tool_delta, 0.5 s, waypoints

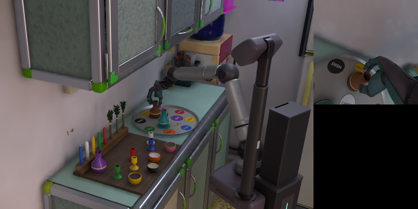R 15 893 1993, -2 100 1, -71 -2 70, 46, tips 15 16 124, 24 77 125, 6 77 125, -10 41 62, -21 39 56. Base. Camera 976, 1 41 91, 100 -3 0

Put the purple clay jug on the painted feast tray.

R520489454500500500499t500500500i500501500m500500500r500500503l501500504
